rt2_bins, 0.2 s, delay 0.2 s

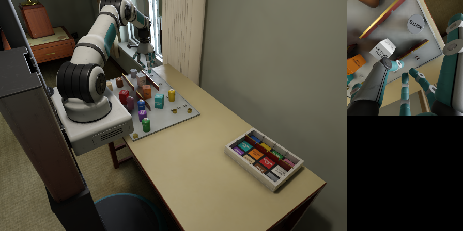R 543 521 114, 0 -1 -100, 100 -4 0, 20, tips 0 -18 147, 113 -36 129, 10 15 147, -11 14 147, -113 -36 129. Base. Camera -44 -661 799, 43 64 -64, 83 -55 0

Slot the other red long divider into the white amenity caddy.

0 128 128 124 128 128 128 223 128 128 128 128 128 128 128 128 128 128 128 128 128 128 128 128 128 128
